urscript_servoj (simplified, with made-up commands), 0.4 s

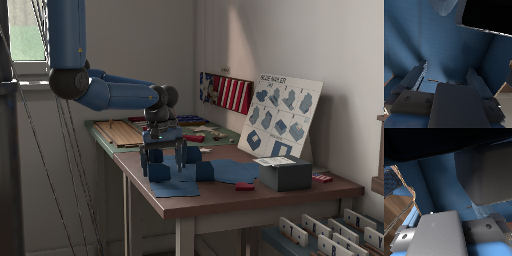R joints -33 -8 92 -3 -80 -47, 344 -58 26, 9 -1 -100, 98 -17 9, 94. L joints -29 2 79 0 -81 -71, 390 46 15, 0 0 -100, -99 17 0, 93. Torso joints 801. Base. Camera -49 -1502 427, 32 93 -18, 95 -32 0
right: servoj([-0.5746, -0.1483, 1.6050, -0.0569, -1.3925, -0.8200])
right: rq_move(0)
left: servoj([-0.4991, 0.0312, 1.3815, -0.0006, -1.4147, -1.2400])
left: rq_move(3)
set_torso([0.801])
set_base([0.000, 0.000, 0.0000])

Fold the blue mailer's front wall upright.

right: servoj([-0.4972, -0.0468, 1.4283, 0.0398, -1.4310, -0.9133])
left: servoj([-0.4960, 0.0398, 1.3301, 0.0029, -1.3760, -1.2582])
left: rq_move(0)
set_torso([0.799])
